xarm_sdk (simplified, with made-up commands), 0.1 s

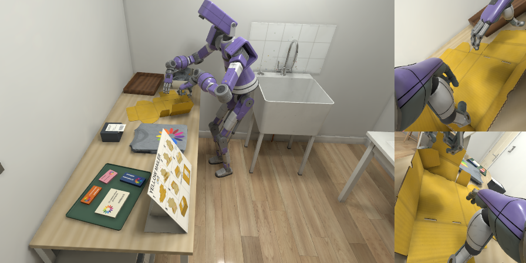R 465 -166 863, 6 13 -99, 42 90 14, 96, tips 15 -36 106, 22 130 107, 4 130 108, -13 131 104. L 394 55 918, 1 -2 -100, -93 38 -2, 21, tips 17 -21 106, 17 -72 108, 6 -43 74, -10 -40 66. Base. Camera 806 1618 1796, -25 -76 -60, -95 30 3
right.set_servo_cartesian([465.3, -165.8, 862.7, 172.0, 0.2, 155.1])
right.set_gripper_position(850)
right.move_thumb(14.9, -36.0, 105.7)
right.move_index(21.6, 130.0, 106.9)
right.move_middle(4.1, 129.9, 108.5)
right.move_ring(-12.6, 130.9, 104.3)
left.set_servo_cartesian([394.4, 55.0, 918.3, -178.9, -0.5, -112.0])
left.set_gripper_position(190)
left.move_thumb(16.6, -21.3, 106.5)
left.move_index(16.7, -72.1, 107.5)
left.move_middle(6.5, -43.4, 73.7)
left.move_ring(-9.9, -40.3, 65.7)
base.move(0.0, 0.0, 0.0)

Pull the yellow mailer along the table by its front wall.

right.set_servo_cartesian([465.0, -166.0, 862.7, 172.0, 0.2, 155.1])
right.move_thumb(14.8, -35.9, 105.8)
right.move_index(21.7, 129.6, 106.8)
right.move_middle(4.0, 129.8, 108.6)
right.move_ring(-12.1, 131.1, 104.6)
left.set_servo_cartesian([380.3, 47.2, 904.3, -179.5, -0.2, -102.5])
left.set_gripper_position(187)
left.move_thumb(16.6, -21.9, 106.1)
left.move_index(16.7, -72.0, 108.0)
left.move_middle(6.5, -43.4, 73.8)
left.move_ring(-9.9, -40.3, 65.8)
